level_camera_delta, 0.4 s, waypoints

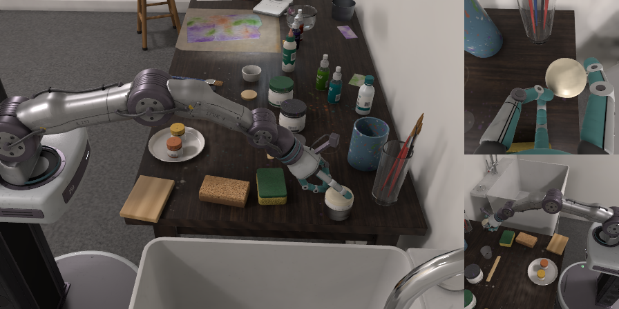R 217 753 764, 71 71 1, -36 37 -86, 55, tips 0 11 107, 60 34 123, -19 11 123. Camera 1558, -1 66 75, 100 1 0

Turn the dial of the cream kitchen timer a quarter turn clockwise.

R516498512521519495501t500501498i500500500m500500500
